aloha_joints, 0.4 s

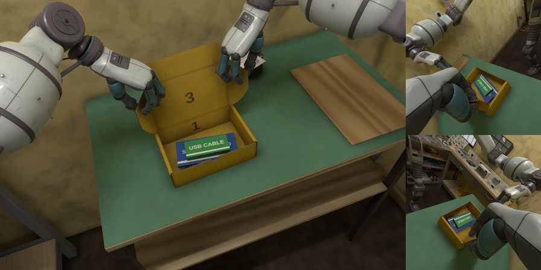R joints 94 22 -69 62 106 -87 -82, 808 -24 183, 8 2 -100, -48 88 -2, 15, tips 21 40 152, 30 71 153, 6 79 154. L joints 87 45 -63 79 106 -83 -74, 766 240 183, 10 0 -100, 20 98 2, 1, tips 22 -49 151, 30 -66 151, 6 -75 153. Torso joints 510. Base. Camera 197 147 710, 64 -5 -77, -20 -97 -10
[1.525, 0.789, -1.091, 1.375, 1.842, -1.448, -1.296, 0.01, 0.022, -0.049, 0.151, 0.030, -0.066, 0.151, 0.006, -0.075, 0.153, 1.645, 0.378, -1.209, 1.085, 1.845, -1.517, -1.429, 0.12, 0.021, 0.040, 0.152, 0.030, 0.071, 0.153, 0.006, 0.079, 0.154, 0.510, 0.000, 0.000, 0.000]

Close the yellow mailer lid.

[1.514, 0.815, -1.093, 1.459, 1.791, -1.366, -1.103, 0.00, 0.023, -0.064, 0.145, 0.029, -0.057, 0.148, 0.007, -0.066, 0.151, 1.633, 0.414, -1.212, 1.194, 1.801, -1.429, -1.228, 0.13, 0.022, 0.040, 0.152, 0.030, 0.074, 0.154, 0.006, 0.079, 0.154, 0.510, 0.000, 0.000, 0.000]
